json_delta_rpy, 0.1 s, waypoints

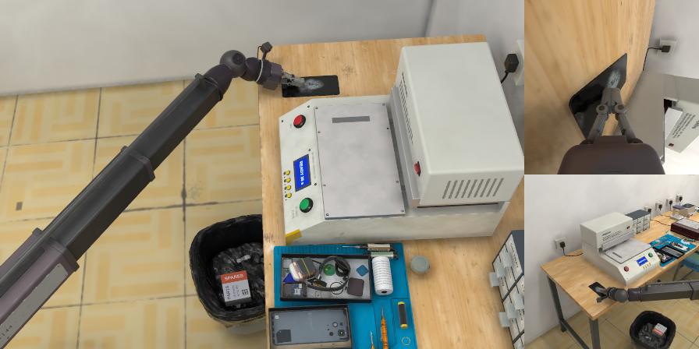R 839 -766 765, 0 -90 -44, 0 -44 90, 0. Camera -315 -688 2067, 55 2 -84, -3 -100 -5

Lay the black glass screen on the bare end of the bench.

{"arm": {"position": {"x": 0.0, "y": 0.0, "z": 2.0}, "rotation": {"roll": 0.0, "pitch": 0.3, "yaw": -0.2}}}
